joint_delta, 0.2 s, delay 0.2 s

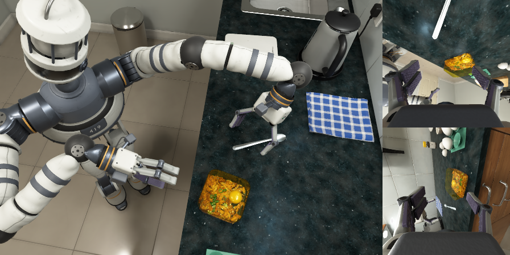R joints 108 23 113 121 49 72 -32, 444 81 1057, 68 61 -42, -31 -28 -91, 90. L joints 150 17 -36 47 43 -105 58, 466 358 1027, 3 -54 -84, 100 6 0, 110. Torso joints 410. Camera 693 -20 1766, -42 30 -86, 58 81 0

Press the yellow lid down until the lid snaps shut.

done
